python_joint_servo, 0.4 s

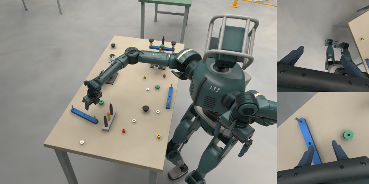R joints 93 47 -106 67 77 -80 -85, 582 -432 71, 10 -33 -94, -95 -31 1, 54. L joints 3 123 31 119 -45 99 -139, 289 300 344, 0 0 -100, 0 -100 0, 110. Torso joints 399. Base. Camera 858 547 1065, -40 -63 -67, -85 53 1
right.servo_j([1.630, 0.818, -1.842, 1.171, 1.343, -1.401, -1.491])
right.gripper.move(0.054)
left.servo_j([0.046, 2.144, 0.548, 2.075, -0.778, 1.726, -2.419])
left.gripper.move(0.110)
torso.move(0.399)
base.move(0.000, 0.000, 0.000)

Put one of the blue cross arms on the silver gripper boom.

right.servo_j([1.590, 0.674, -1.855, 1.045, 1.362, -1.310, -1.629])
left.servo_j([0.046, 2.143, 0.548, 2.076, -0.778, 1.726, -2.418])
